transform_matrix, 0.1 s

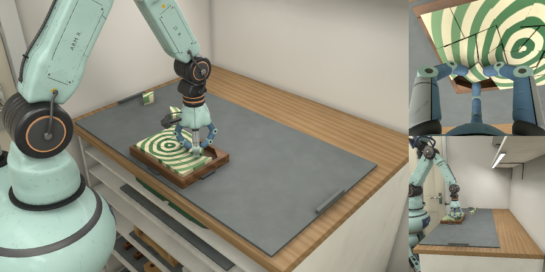R 385 -50 931, -1 -2 -100, 64 77 -2, 31, tips 0 -26 133, 19 10 133, -21 11 133. Base. Camera -273 -810 1592, 57 63 -52, 73 -68 -3
matrix: -0.766 0.643 -0.015 0.385 0.643 0.766 -0.017 -0.050 0.001 -0.022 -1.000 0.931; gripper: 0.031; thumb: 0.000 -0.026 0.133; index: 0.019 0.010 0.133; middle: -0.021 0.011 0.133
base: 0.000 0.000 0.000

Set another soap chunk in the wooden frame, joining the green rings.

matrix: -0.766 0.643 -0.014 0.385 0.643 0.766 -0.017 -0.050 0.000 -0.022 -1.000 0.944; gripper: 0.043; thumb: 0.000 -0.033 0.133; index: 0.027 0.015 0.133; middle: -0.027 0.015 0.133
